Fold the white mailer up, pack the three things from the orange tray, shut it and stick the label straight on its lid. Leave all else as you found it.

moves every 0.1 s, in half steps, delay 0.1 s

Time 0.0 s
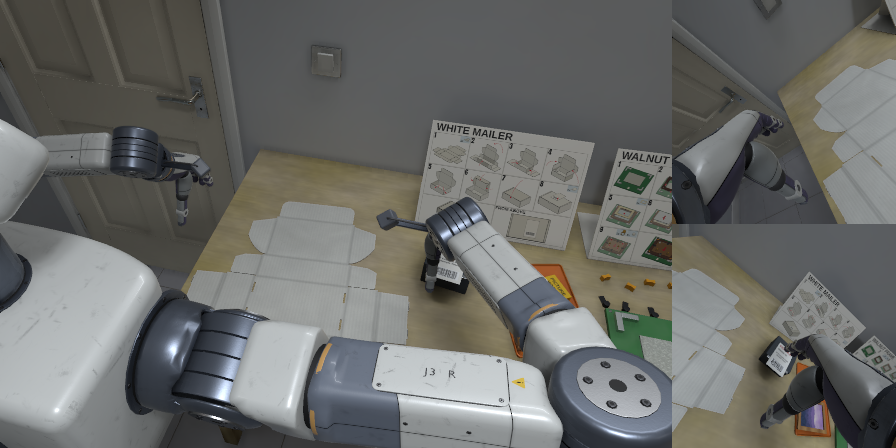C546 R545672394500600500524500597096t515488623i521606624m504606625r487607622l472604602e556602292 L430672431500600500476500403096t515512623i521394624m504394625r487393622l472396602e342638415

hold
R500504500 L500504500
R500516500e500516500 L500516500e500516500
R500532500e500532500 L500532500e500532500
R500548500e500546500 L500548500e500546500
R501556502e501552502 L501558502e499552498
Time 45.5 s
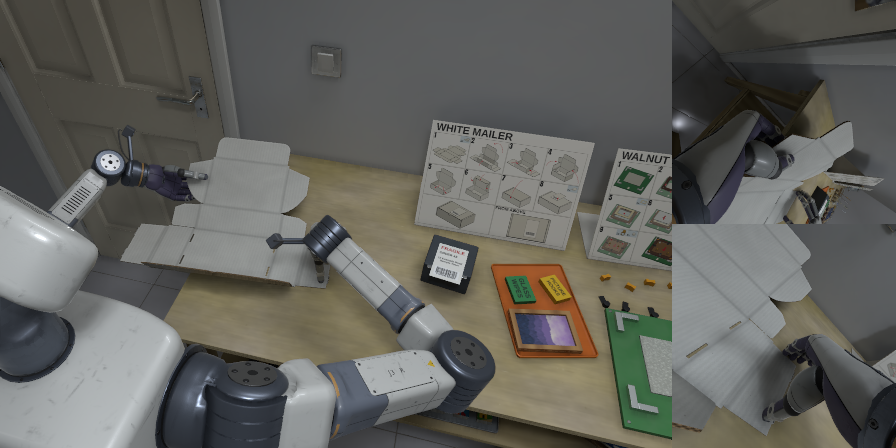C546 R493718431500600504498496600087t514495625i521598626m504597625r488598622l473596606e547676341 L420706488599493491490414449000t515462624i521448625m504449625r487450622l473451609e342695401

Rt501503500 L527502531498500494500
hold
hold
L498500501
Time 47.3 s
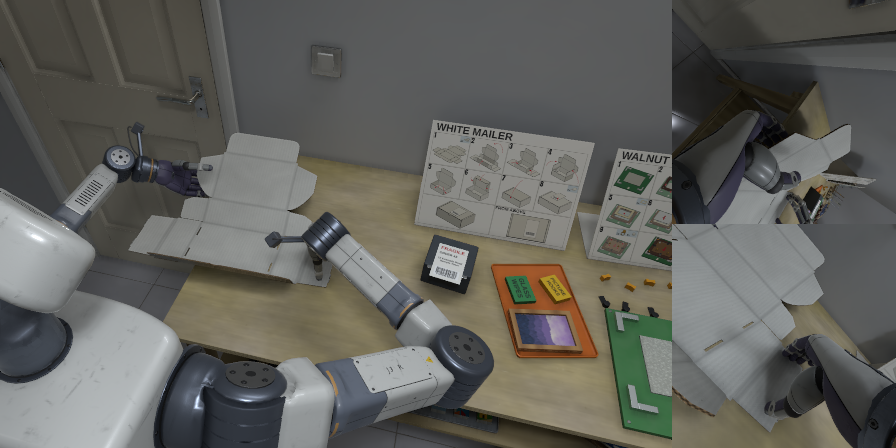C546 R491718431500600501495499600078t514502625i521595626m504595625r488596622l472597606e546675343 L423706492599490491487414450056t515489624i521418626m504418625r488417621l472416610e348693403

Rt501491499
hold
Rt501490499m500502501
R503534493 L501496497508504505500
R503540498t502489499 L498486489519508512500
R504542500 L496480483530512517500
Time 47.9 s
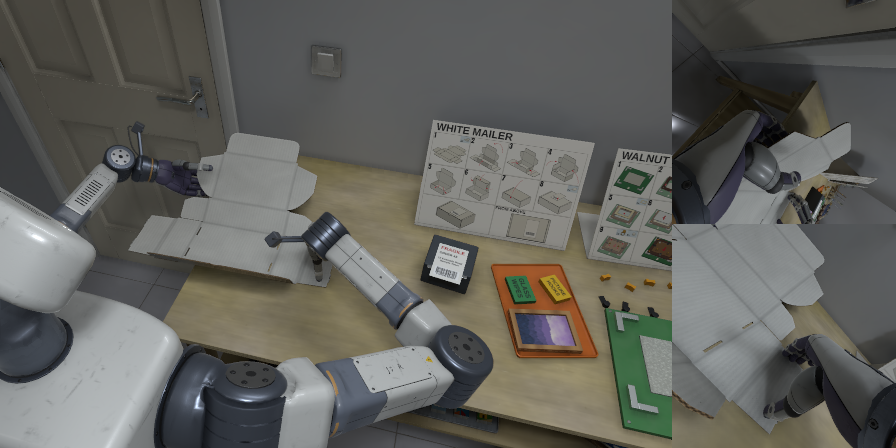C546 R491718432500600501495499600083t515497625i521595626m504594625r488596622l472597606e546675343 L423705491599492489488416447056t515489624i521418626m504418625r488417621l472415609e348693403

Rt502495499m500504501 L497478481533514519500
Rt501503501i500499500m500503501 L500478481535516521500
Rt500511502i500497501m500502501 L499476479535516521500e466488498
Rt500515502i500495501m500501501 L499476479535514521500
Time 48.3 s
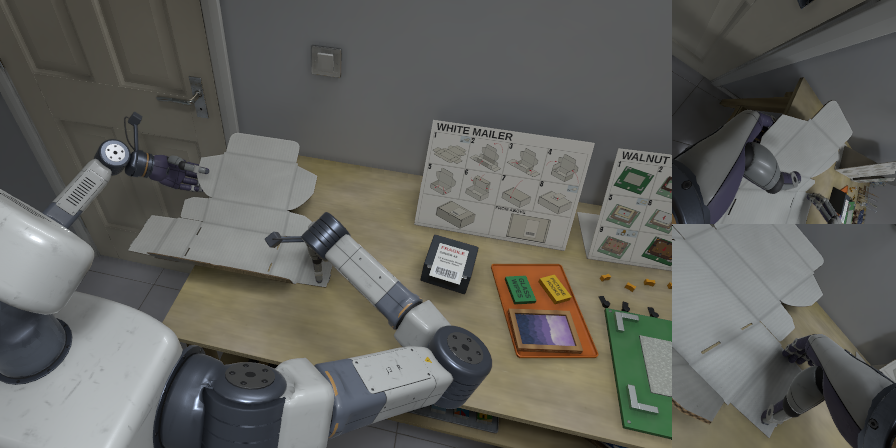C546 R491719432500600502495498600086t515492624i521595626m504591624r488596622l472597606e546675343 L422701486598509480492429430056t515489624i521418626m504418625r488417621l472415609e342693402

L497476481533514519500
R504540495t500516502i500494500 L497478481533516519500
L497478481534520516500
Rt501515502 L496480479533522515500
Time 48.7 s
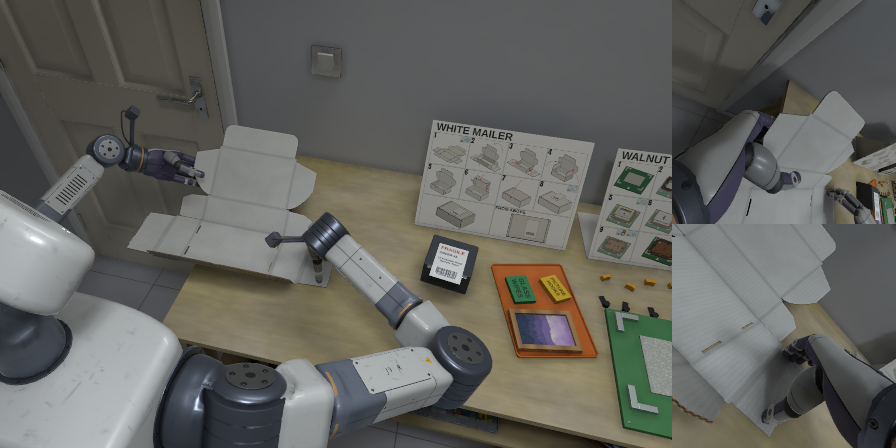C546 R491719432500600502496498600086t515493624i521594625m504592624r488596622l472597606e546675343 L420696481592529474492448415056t515489624i521418626m504418625r488417621l472415609e335690401

Rt501514502 L496478479533522515500
Rt500512502i500496501m500501501 L494480480533522515500
Rt500511502i500497501 L496478479534522512500
Rt500509501i500498500m500502501 L493480478531522511500
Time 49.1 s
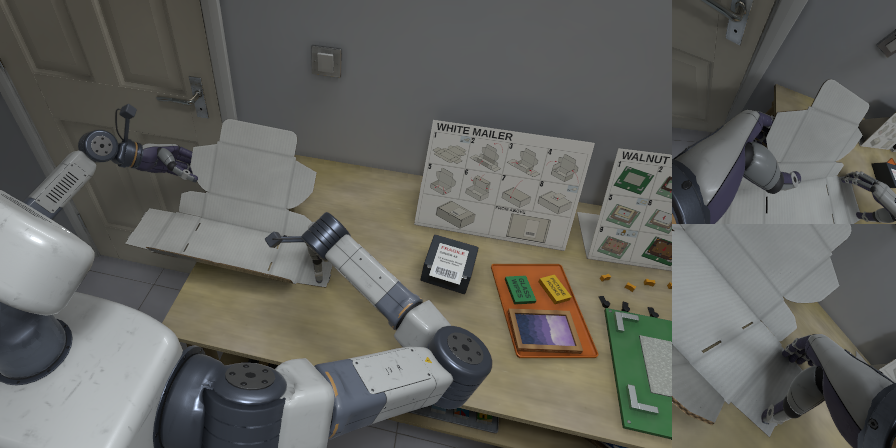C546 R491719432500600502495498600085t515493624i521594626m504592624r488596622l472597606e546675343 L419692476585542469483465408057t515489624i521417626m504418625r488417621l472415609e332689401

Ri500498500 L493482474529524512500
L491484470526530512500t500502500i500499499m500498500r500498500l500498500
L489486467522534512500i500499499
Rt501508501i500499500 L485488465518536510500
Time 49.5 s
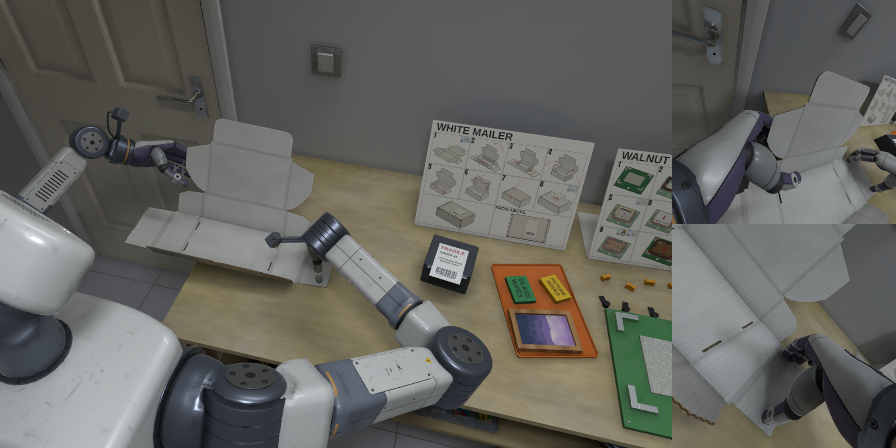C546 R491719432500600502495498600086t515492623i521594625m504592624r488596622l472597606e546675343 L416689470576555464469482407059t515490624i521415625m504417625r488416621l472414609e328687400

Rm500503501 L484488463516536511500
Rt500507501 L484490463516538511500i500502501
R505540497497500499500i500500501 L487492465517538513500
Rt500506501 L488498470517538513500t500503500i501500501m500497500r500497500l501498500
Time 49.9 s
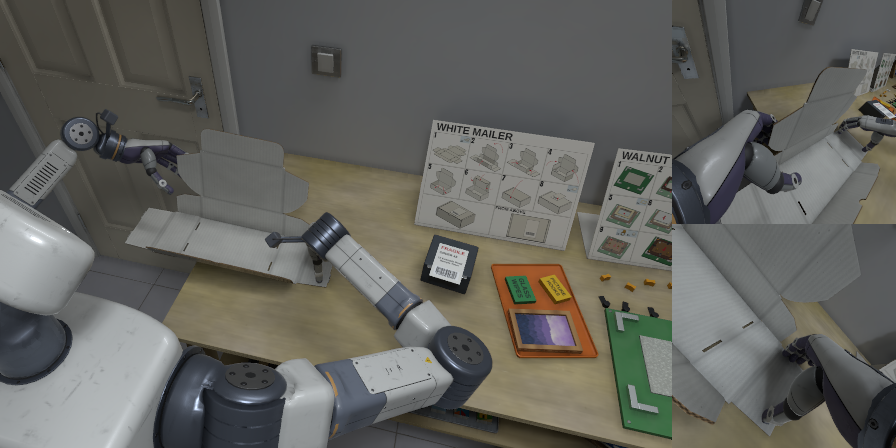C546 R491719432500600502495498600086t515493623i521595625m504592624r488596622l472597606e546675343 L412686460559566454445491417062t515491624i521413625m504416625r488415621l472413609e326684401

L488500474517536513500
Rt500505501 L489504476519536514500l500498500
L490506478519536514500i500503500
L492506477519536514500
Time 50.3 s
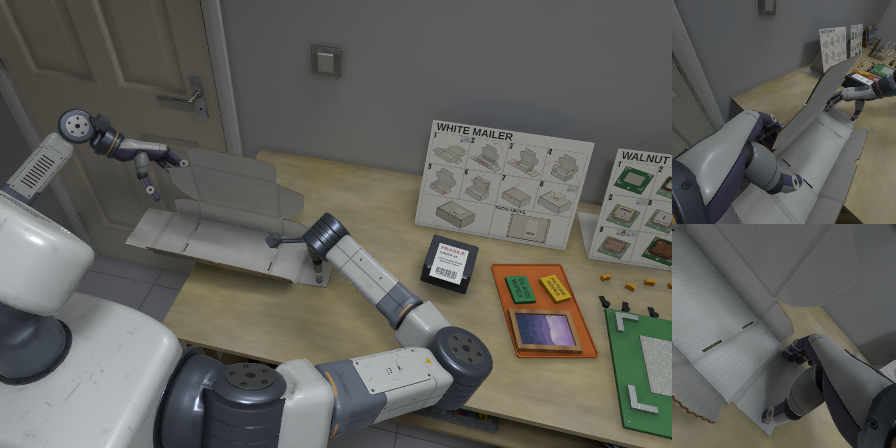C546 R491719432500600502495498600086t515493623i521594626m504592624r488596622l472597606e546675343 L409686455543576451429495429067t515493624i521410626m504413625r488413621l473411609e326682402

L492506477519536514500i500504500
L492508477519536514500
L492510477520534513500i500505500
L495514477523534509500t500502500i500502500m500497500r500497500l500497499
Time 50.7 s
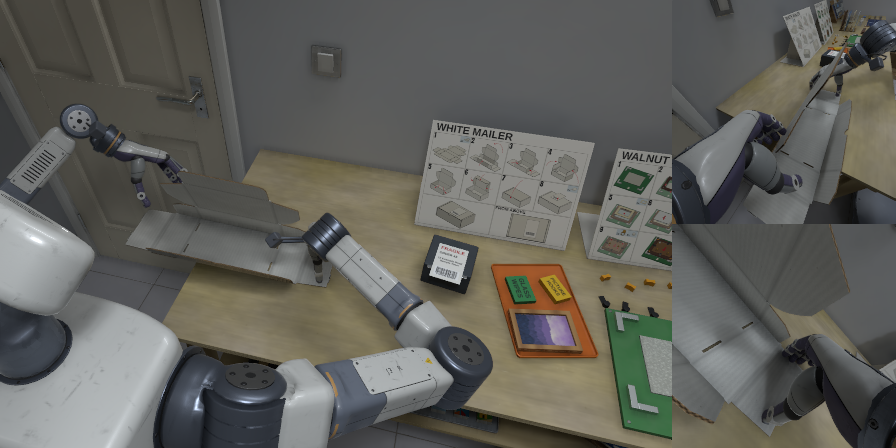C546 R491719432500600502495498600086t515492623i521594626m504592624r488596622l472597606e546675343 L406688449522587455414496450066t515494624i521411625m504413625r488413621l473412609e326679403

L498516478526532507500
L499520479525532506500r500498500
L499522479528532506500i501500500
L500526478528532506500
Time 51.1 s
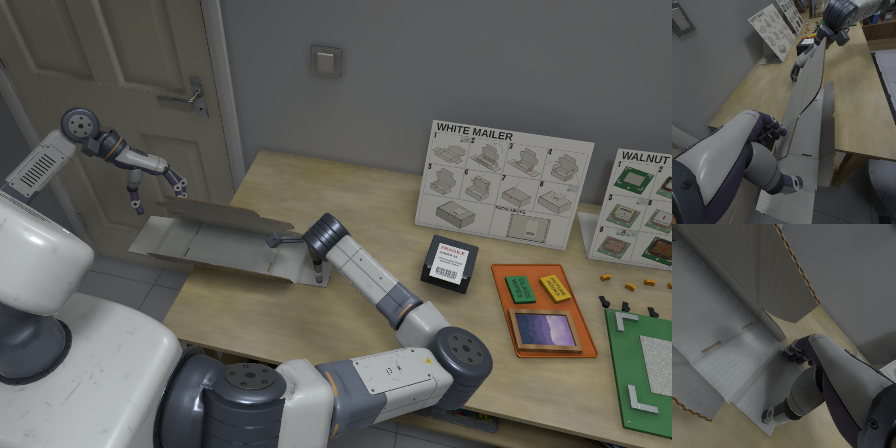C546 R491719432500600502495498600086t515493623i521594626m504592624r488596622l472597606e546675343 L404690445511594466406499467069t514495624i520413625m504410625r488410621l473409609e325679403

L502528477527532504500i501499500
L503534475527530504500
Rt500506501 L504544469527530504500
L504542473522524505500i501499500
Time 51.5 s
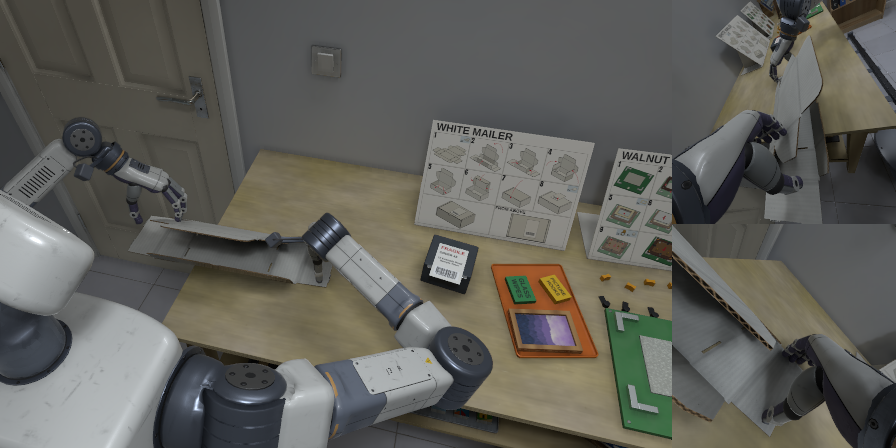C546 R491719432500600502495498600086t515493623i521594626m504592624r488596622l472597606e546675343 L404697439502599486401501490070t514496624i521412625m504410625r488410621l473409609e322682399

L504528488511514502500i501499500
L504512500i501498500
hold
Li501497500
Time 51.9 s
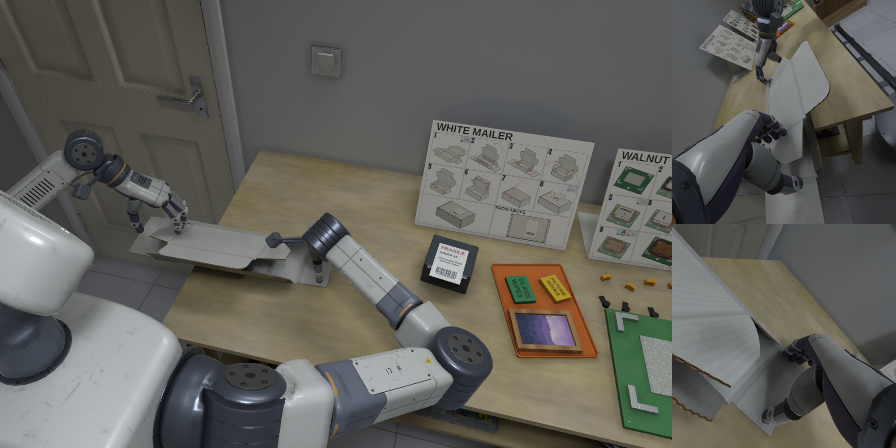C546 R491719432500600502495498600086t515493623i521594626m504592624r488596622l472597606e546675343 L404700437501600492400500496069t515496624i521413625m504410625r488410621l473409609e321683398

hold
Li501496500
L503502505497498499500
L502486515488488500500
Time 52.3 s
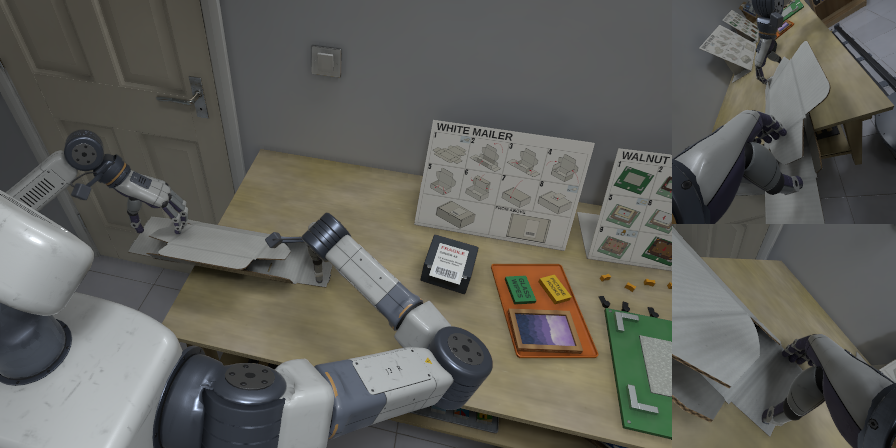C546 R491719432500600502495498600086t515493623i521594626m504592624r488596622l472597606e546675343 L404699437501600492400500496069t515496624i521412625m504410625r488410621l473409609e320683398

L502470525478476500500t501499500i501499500r500502500l500501500
L502464532472470497500t501495500i500503500m500502500
L502472532471468495500t501492500i500506500r500507500l500504501
L503478534471468495500l499503500
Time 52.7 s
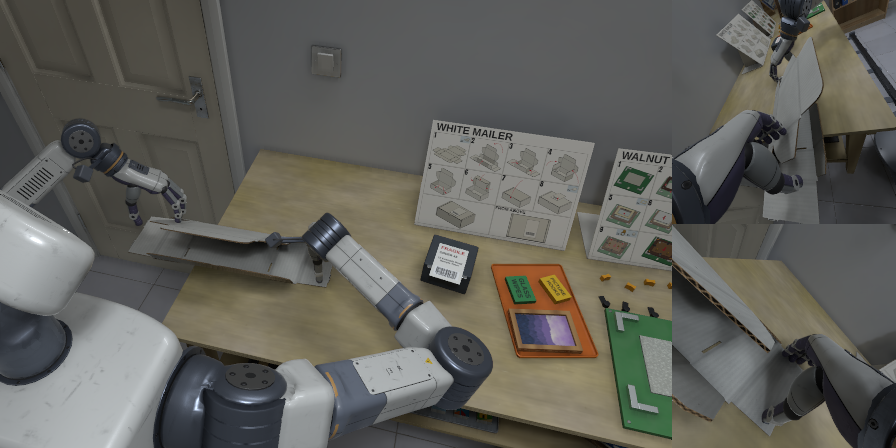C546 R491719432500600502495498600086t515493623i521595626m504592624r488596622l472597606e546675343 L403693441506597476402500478064t515492624i521413625m504412625r488413621l473414610e322681400

L506482532472470497500t500502500i500499500r500499500l499496499
L508486531472470497500l499496499
L507488529471470495500l500495499
L506490532472468494500l500498499
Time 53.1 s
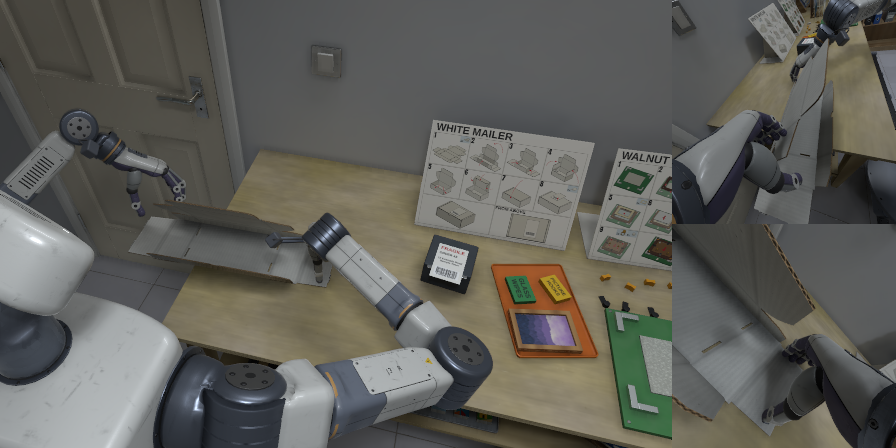C546 R491719432500600502495498600086t515493623i521595626m504592624r488596622l472597606e546675343 L404689445514592462408498461065t515492624i521413625m504412625r488413621l473412610e324680402

L509492532476468492500t500499500r500503500l500501500e499496503
L511496533477466491500t500494500i500504500m500502500r500506500l500504500
L513498532480466487500t500492500i500505500l499502499
L513502532480466487500t500493500m500502500
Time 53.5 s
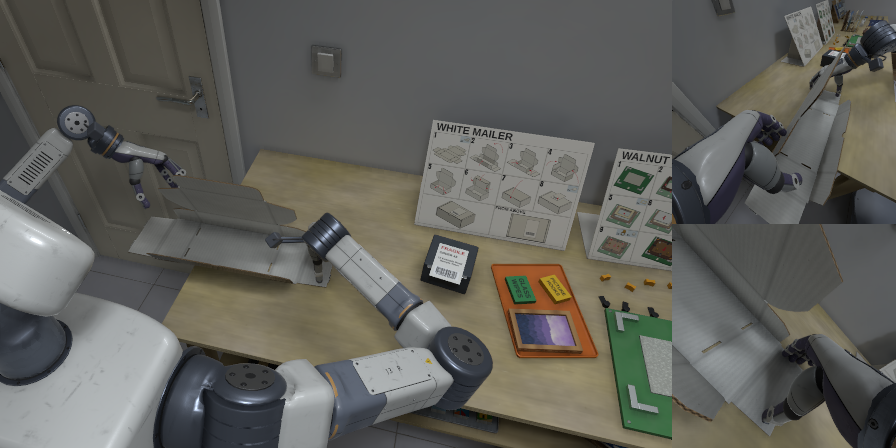C546 R491719432500600502495498600086t515493623i521595626m504592624r488596622l472597606e546675343 L406687450532582452421495439059t515489624i521415625m504413625r488417621l473417611e325680402

L514502534481464486500t500502500i500501500m500502500r500498500l499497499
L514502534481464486500l500496499
L516506533481466486500
L517510541482466490500i501500500
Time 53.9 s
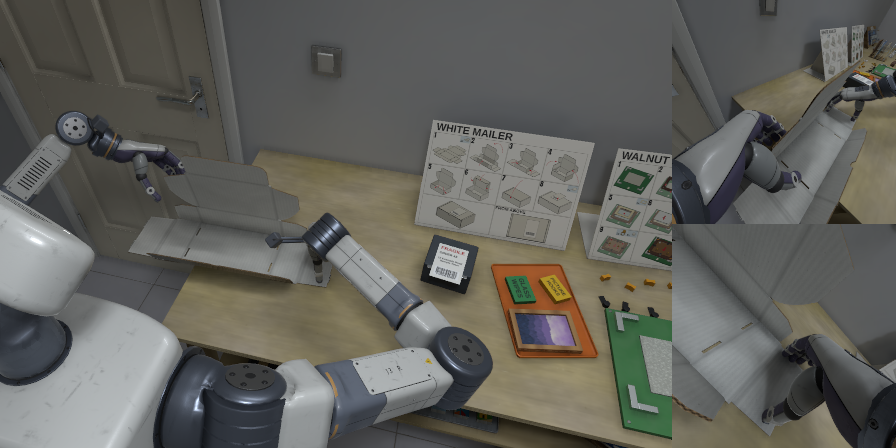C546 R491719432500600502495498600086t515493623i521595626m504592624r488596622l472597606e546675343 L409686455549573452434494425059t515489625i521416625m504415625r488416621l473414610e324682401

L520516554481466493500t500499500r500504500l500504500
L522526571483466496500t500494500i500503500m500501500r500502500l500502500
L518534584486468500500t500489499i500505500m500503500
L499538581492474505500t500487499i499507500m500504500
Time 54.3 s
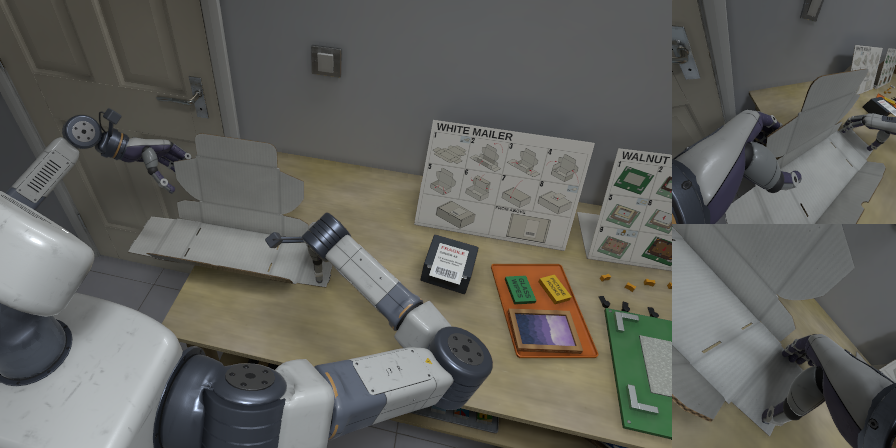C546 R491719432500600502495498600086t515493623i521595626m504592624r488596622l472597606e546675343 L413689466563565457453487413056t515487625i521417625m504416625r488418621l473416609e327684401

L473536569496482512500t500504500i500499500m500501500l500499500
L439536553503492519500i500497500
L420530542507498522500
L440522524505502516500i500499500
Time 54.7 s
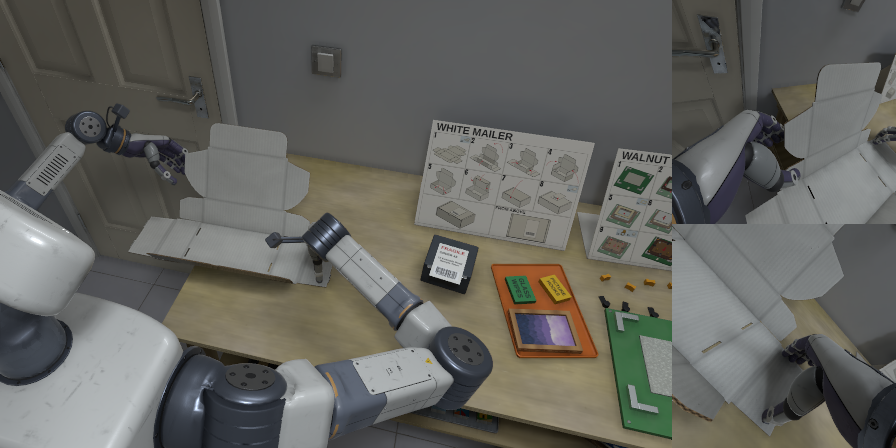C546 R491719432500600502495498600086t515493623i521595626m504592624r488596622l472597606e546675343 L405695478561570462463483409054t515487624i521418625m504418625r488418621l473415609e331682405

L476512511
hold
L503504505
hold
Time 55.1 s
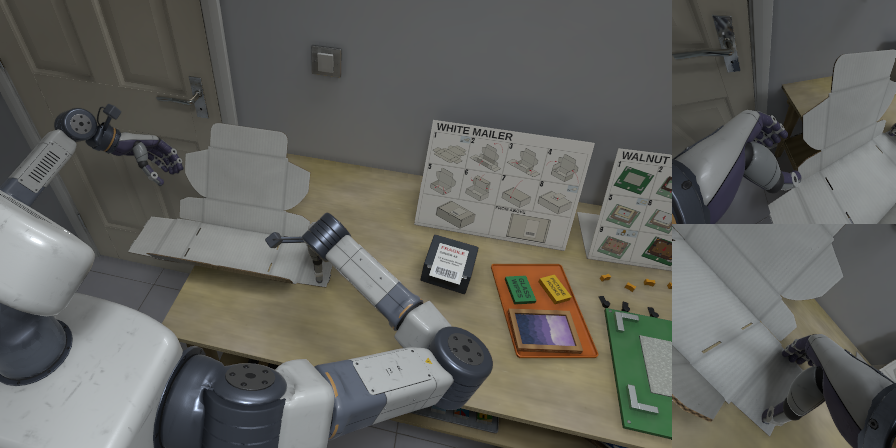C546 R491719432500600502495498600086t515493623i521595626m504592624r488596622l472597606e546675343 L399696480557573463463483409056t515489624i521418625m504417625r488418621l473415609e328680404

hold
hold
L505506508
L504508510
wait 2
L503504505
hold
R505532497 L503512501499500503500t500499500i500501500m500501500r500501500l500501500
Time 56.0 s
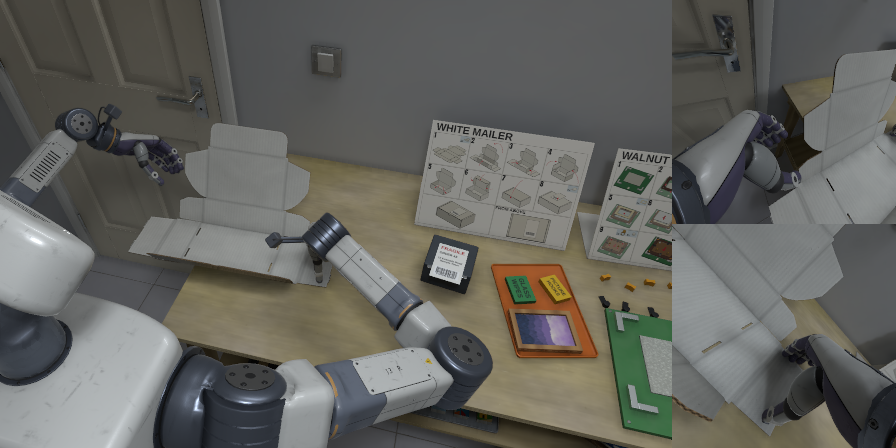C546 R491719432500600502495498600086t515493623i521595626m504592624r488596622l472597606e546675343 L399697480557573463463483409056t515489624i521418625m504417625r488418621l473415609e329680405

R503506498 L499536487501502509500
R503472498 L494560473501504516500
R502432503t500500501i500502500m500505501r500503500l500502499 L492572465502504518500
R492402505500498500500t500493500i500508499m500509501r500508500l499506497 L490562466501504516500
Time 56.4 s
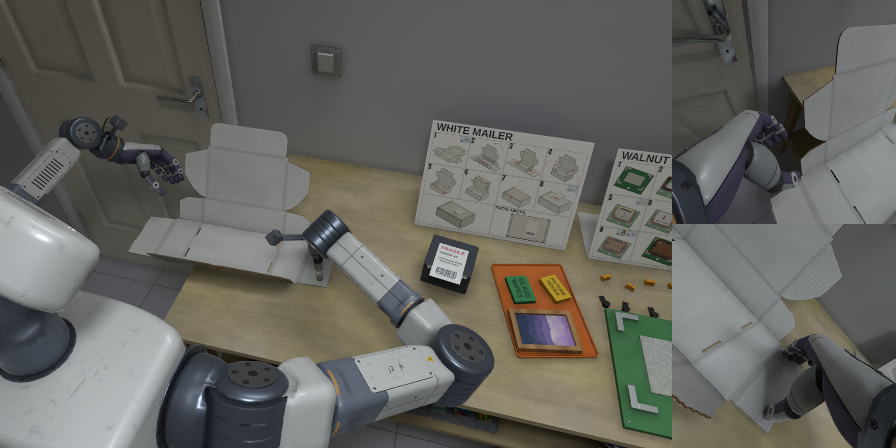C546 R492716432500600500495500600082t515498624i521595626m504595625r488596622l472597606e546675343 L399705477551577462463480409055t515488624i521418625m504418625r488418621l473416609e327682403

R469412500497496499500t500491499i500507499m500511500r500509500l499507496 L492538477
R447438496494494499500i500507499r500507500e484476546
R421468488490492499500t500497499e469486560
R401486482487490499500l501500500
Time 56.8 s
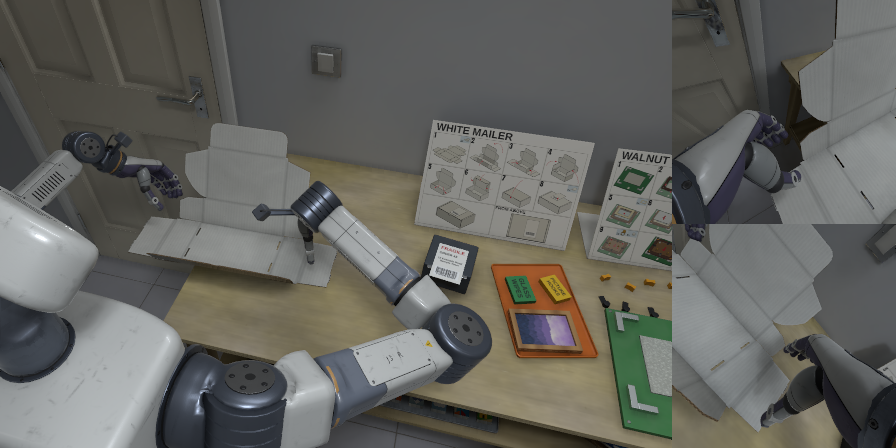C546 R485700432501600498493502600096t515489623i521605625m504606625r488606622l472604602e545669349 L397711473547580462463479410055t515488624i521419625m504418625r488418621l473416609e324684400

R389496478487488499500l501499501
R389498478487486499500
R390500480487486499500l500501500
R394506479487488499500
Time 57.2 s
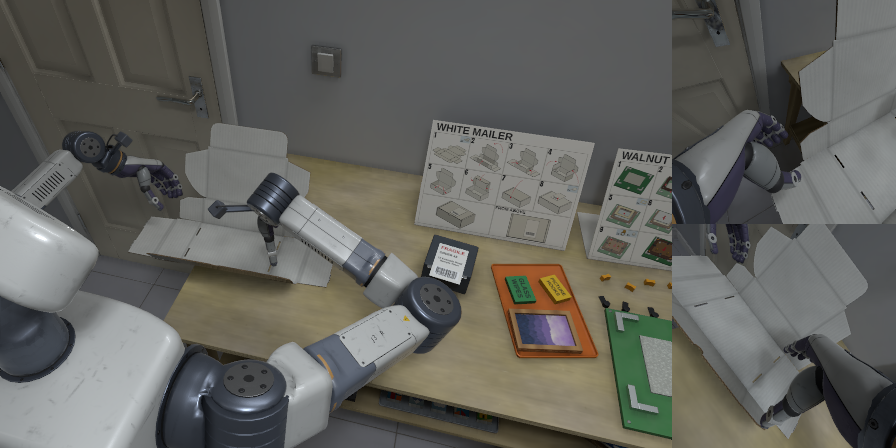C546 R464699427502599490484510598096t515488623i521604625m504606625r488607622l472603603e536670362 L397711473547580462463479410055t515488624i521419625m504418625r488418621l473416609e324684400

R411522483490490499500
R435544487492492498500
R468566494497492499500
R492576498498490501500e500528486
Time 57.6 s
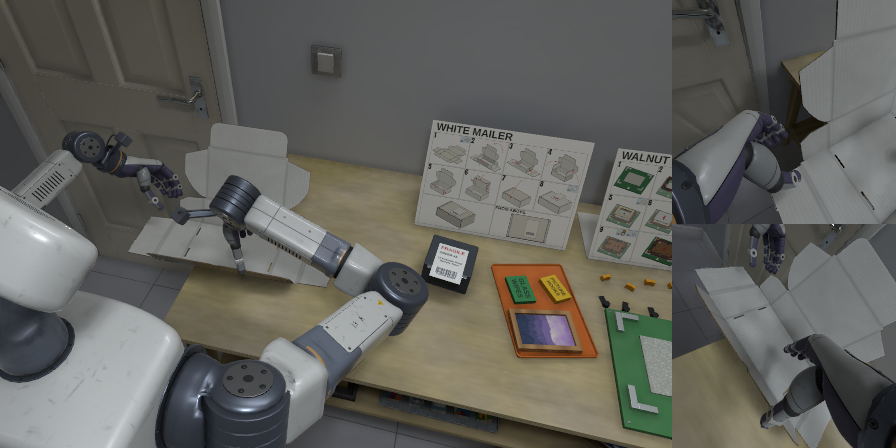C546 R448704424504599483478517596096t515488623i521604625m504606625r488607622l473603603e525672372 L397711473547580462463479410055t515488624i521419625m504418625r488418621l473416609e324684400

R508566502500484500500
R511548502500482500500
R508536502500484500500
R506532501500490500500
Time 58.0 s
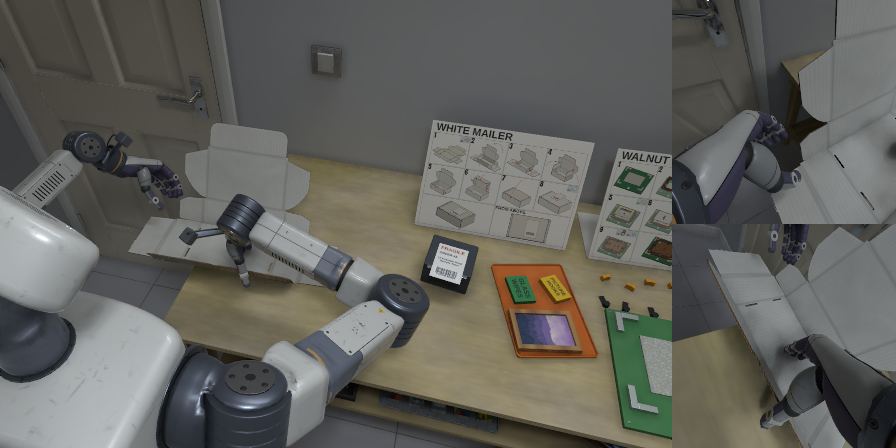C546 R449716424506598484468517593096t515487623i521604625m504606625r488607622l473603603e526677369 L398711473547580462463479410055t515488624i521419625m504418625r488418621l473416609e324684400

hold
R504524500497498499500
Rt498504501
Rt498505502m501502502
